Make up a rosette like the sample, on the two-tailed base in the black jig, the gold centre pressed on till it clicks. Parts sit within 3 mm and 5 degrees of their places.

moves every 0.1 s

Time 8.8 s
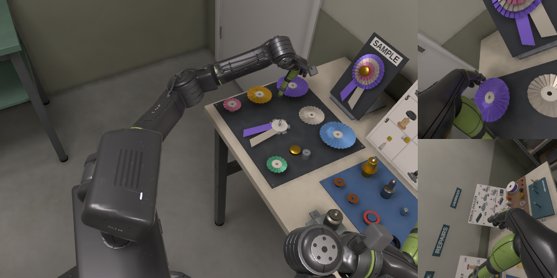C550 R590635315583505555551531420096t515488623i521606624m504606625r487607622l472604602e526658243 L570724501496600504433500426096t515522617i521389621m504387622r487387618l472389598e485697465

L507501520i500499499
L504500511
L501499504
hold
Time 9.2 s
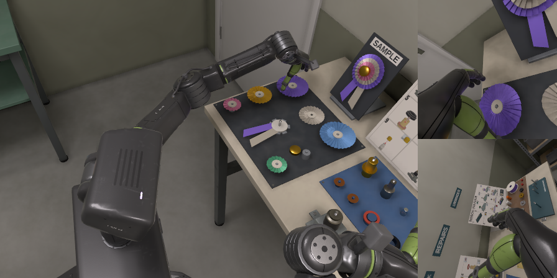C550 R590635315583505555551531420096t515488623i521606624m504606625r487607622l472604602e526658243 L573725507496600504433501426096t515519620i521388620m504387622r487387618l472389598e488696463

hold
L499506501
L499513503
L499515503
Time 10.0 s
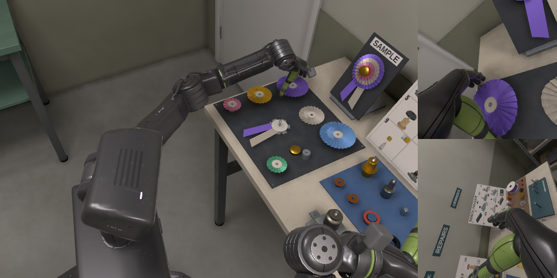C550 R590635315583505555551531420096t515488623i521606624m504606625r487607622l472604602e526658243 L572732509496600505433501426096t515518620i521388620m504387622r487387618l472389598e487700464

hold
hold
Lt500495503i500504503m500506503r500505503l500506504
hold
Lt500494502i500506503r500506503
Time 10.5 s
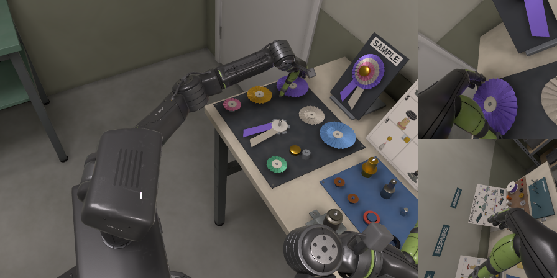C550 R590635315583505555551531420096t515488623i521606624m504606625r487607622l472604602e526658243 L572733509496600505433501426096t515517621i521389622m504390624r487389620l472393600e487700464

L500499499t500495502
Lt500498501
Lt500497501m500501500r500505500l500504502
Lt501496501
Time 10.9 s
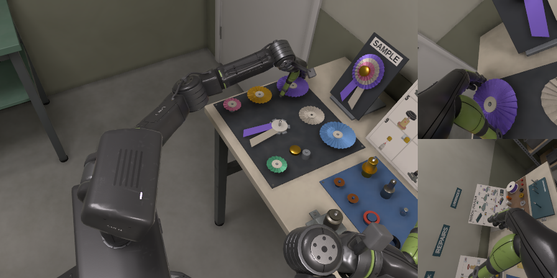C550 R590635315583505555551531420096t515488623i521606624m504606625r487607622l472604602e526658243 L572733509497600505433501426096t514515622i521392623m504393625r488394622l472396602e487700464

hold
Lt501497501
L499498500t501498501
L499496500i500501501
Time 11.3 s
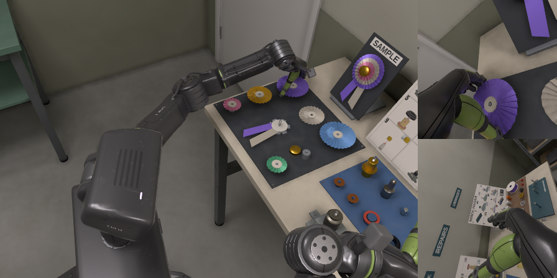C550 R590635315583505555551531420096t515488623i521606624m504606625r487607622l472604602e526658243 L572733509496600505433501426096t515514622i521392623m504393625r488398621l472399604e487700464

L499491499t500498501
L499484498
L497481493
L494483484500499500500
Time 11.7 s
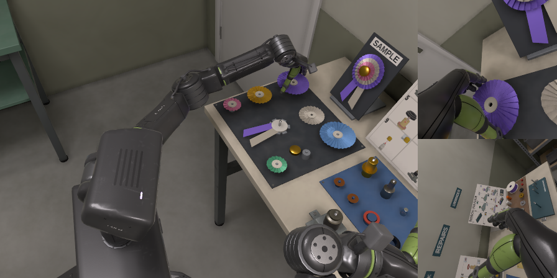C550 R590635315583505555551531420096t515488623i521606624m504606625r487607622l472604602e526658243 L572727507497600505433501426096t515515622i521393624m504393625r488398621l472399604e487698464

L490489475500498500500
L487495468500498500500
L485498464500497500500
L485499462500497500500
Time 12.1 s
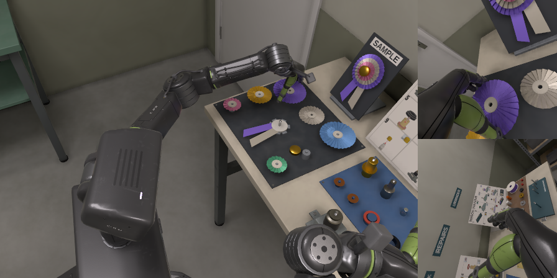C550 R590634315583505555551531420096t515488623i521606624m504606625r487607622l472604602e526658243 L566725492497600505436502423096t515515622i521393624m504393625r488398621l472399604e480700468

L486499462499497500500e489500505
L486500462e491499504
L486499463499498501500e494502502
L486499465499497501500
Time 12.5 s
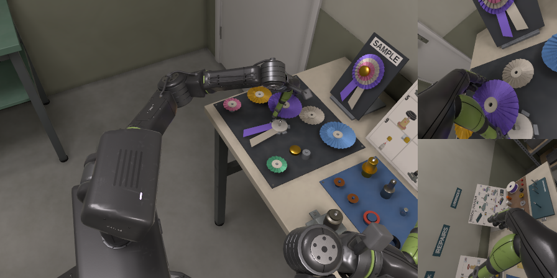C550 R590634315583505555551531420096t515488623i521606624m504606625r487607622l472604602e526658243 L560725476497600505439502421096t515515622i521393624m504393625r488398621l472399604e476701469

L488500469
L491503476500498500500
L494506483
L496509490
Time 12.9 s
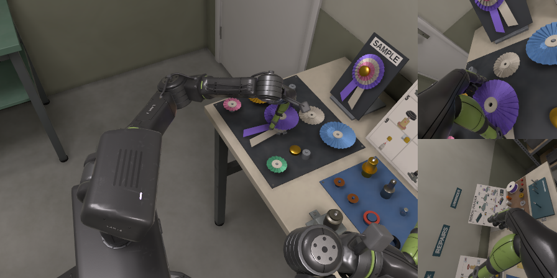C550 R590635315583505555551531420096t515488623i521606624m504606625r487607622l472604602e526658243 L557727467497600505441502419096t515515622i521393624m504393625r488398621l472399604e476702469

L498508495
L499504498
L499500499
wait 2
L499499500499500499500
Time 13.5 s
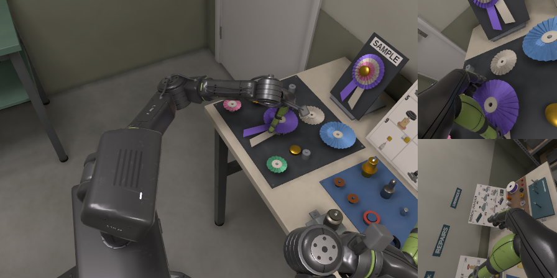C550 R590635315583505555551531420096t515488623i521606624m504606625r487607622l472604602e526658243 L557729466496600504441501419096t515515622i521393624m504393625r488398621l472399604e475703469

L499499500498500498500
L498499500498500498500
L498499500499500498500
L499499500499500497500
